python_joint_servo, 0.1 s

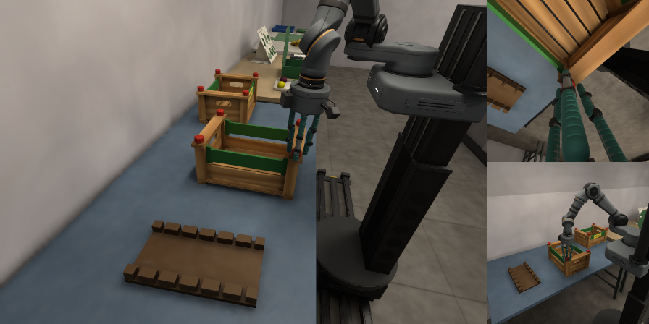R joints 5 -70 41 110 -11 33 62, 376 311 964, 3 0 -100, -5 -100 0, 40. Torso joints 872. Base. Camera 396 977 1361, 17 -81 -56, -97 -23 3
arm.servo_j([0.080, -1.214, 0.708, 1.923, -0.200, 0.583, 1.075])
arm.gripper.move(0.040)
torso.move(0.872)
base.move(0.000, 0.000, 0.000)

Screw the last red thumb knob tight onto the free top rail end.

arm.servo_j([0.100, -1.227, 0.714, 1.912, -0.179, 0.586, 0.578])
